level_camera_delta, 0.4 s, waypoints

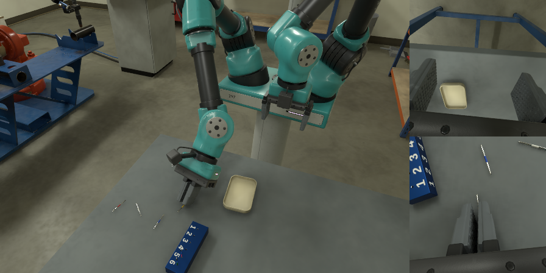R -47 552 454, -39 75 -54, -81 0 58, 6. L 213 436 631, 0 100 0, 88 0 -48, 94. Camera 574, 0 62 78, 100 0 0

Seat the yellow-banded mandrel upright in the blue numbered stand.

R499499501500500500494 L500500500
